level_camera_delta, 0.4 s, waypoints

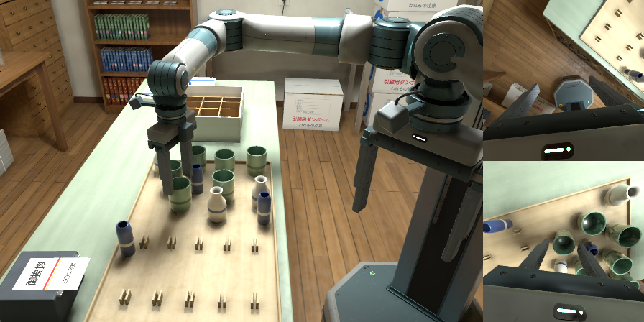R -153 543 781, 0 100 0, 42 0 91, 74. L 234 375 429, 0 100 0, -68 0 73, 128. Base. Camera 632, 0 53 85, 100 0 0

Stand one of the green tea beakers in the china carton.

R500519500500500500500 L500500500500500500500 B500500500
